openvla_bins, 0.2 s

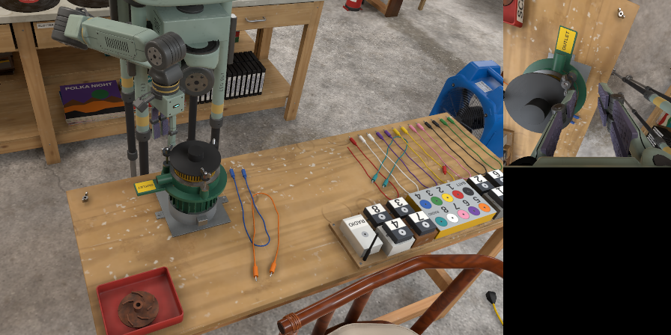R -222 -83 1177, -13 72 68, -67 -57 47, 37. Base. Camera 998, 13 -72 -69

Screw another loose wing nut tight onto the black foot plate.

135 139 118 129 123 124 80 128 128 128
